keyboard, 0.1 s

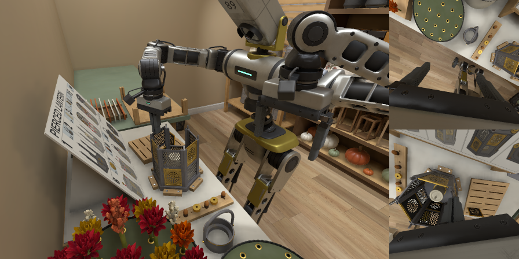R -134 356 649, 0 100 0, -84 0 55, 2. L 188 234 376, 0 100 -1, -67 1 75, 110. Base. Camera 546, 0 48 88, 100 0 0

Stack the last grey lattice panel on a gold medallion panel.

R> f3 x2
